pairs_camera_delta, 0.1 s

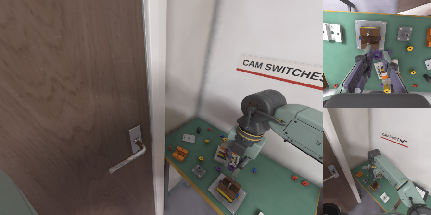R 246 200 455, 0 84 55, -67 -41 62, 20. Base. Camera 549, 0 -84 -55

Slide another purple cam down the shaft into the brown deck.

position x=+3 y=+20 z=-15 rotation rx=-0.4 ry=+0.2 rz=+0.4 grip=-5 | base forward=+0 left=+0 turn_left=+0.0
